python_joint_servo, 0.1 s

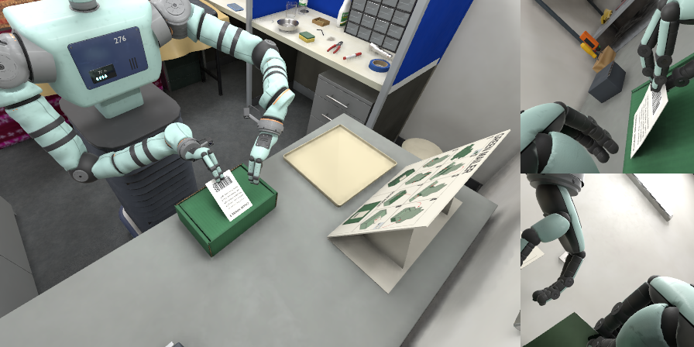R joints 27 0 -47 98 -53 -76 97, 522 20 954, 88 -7 -48, 47 -9 88, 0, tips 13 33 104, 18 41 105, 4 43 105. L joints 63 49 -48 88 102 -56 -5, 580 95 952, 11 -20 -97, -49 84 -23, 32, tips 12 -16 105, 17 -59 105, 4 -60 105. Torso joints 246. Base. Camera 900 -232 1484, -45 48 -75, 71 71 3
right.servo_j([0.477, 0.004, -0.828, 1.711, -0.931, -1.325, 1.685])
right.gripper.move(0.000)
right.move_thumb(0.013, 0.033, 0.104)
right.move_index(0.018, 0.041, 0.105)
right.move_middle(0.004, 0.043, 0.105)
left.servo_j([1.094, 0.852, -0.845, 1.540, 1.778, -0.985, -0.079])
left.gripper.move(0.032)
left.move_thumb(0.012, -0.016, 0.105)
left.move_index(0.017, -0.059, 0.105)
left.move_middle(0.004, -0.060, 0.105)
torso.move(0.246)
base.move(0.000, 0.000, 0.000)

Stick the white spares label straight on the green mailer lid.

right.servo_j([0.449, 0.010, -0.847, 1.698, -0.965, -1.324, 1.724])
right.move_thumb(0.014, 0.044, 0.101)
right.move_index(0.017, 0.037, 0.103)
right.move_middle(0.004, 0.039, 0.104)
left.servo_j([1.088, 0.736, -0.828, 1.463, 1.745, -0.909, -0.174])
left.gripper.move(0.024)
left.move_thumb(0.012, -0.019, 0.105)
left.move_index(0.017, -0.055, 0.105)
left.move_middle(0.004, -0.056, 0.105)
